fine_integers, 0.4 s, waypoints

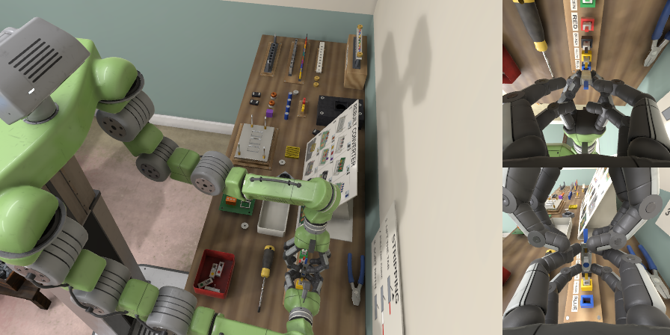R 611 7 952, 0 93 -36, 100 0 0, 10, tips 19 -13 145, 18 13 146, -18 13 146, -18 -14 146. L 612 8 981, -2 -34 -94, 100 -1 -2, 36, tips 19 17 131, 18 -36 136, -18 -24 130, -18 8 131. Base. Camera 541 -468 1990, -11 62 -78, 98 18 0
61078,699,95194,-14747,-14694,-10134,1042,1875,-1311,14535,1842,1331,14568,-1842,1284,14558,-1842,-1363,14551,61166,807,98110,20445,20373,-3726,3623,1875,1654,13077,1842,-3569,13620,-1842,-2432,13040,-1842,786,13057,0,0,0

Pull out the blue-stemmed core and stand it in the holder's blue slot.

60989,722,95250,-14779,-14728,-10149,22,1902,985,13295,1742,-1990,12663,-1942,-2104,12564,-1842,1939,12653,61109,878,98090,20421,20389,-3730,2590,1793,1577,13076,1842,-3132,13009,-1842,-1907,13032,-1842,350,13046,8,28,1
